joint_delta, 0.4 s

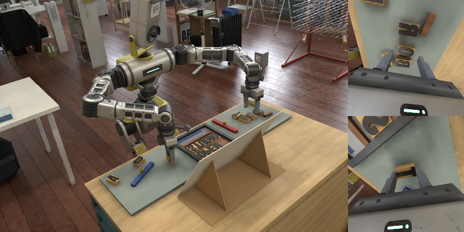R joints 98 41 -107 97 -85 77 -16, 466 -185 53, 0 0 -100, 94 -33 0, 50. L joints 77 60 -74 93 84 -95 -62, 467 331 75, 0 0 -100, 100 -7 0, 64. Torso joints 382. Base. Camera 1405 -774 904, -71 48 -51, 60 79 -10

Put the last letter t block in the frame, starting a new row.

R539456514534532523528492 L501500501500501499500500 T499 B500500500
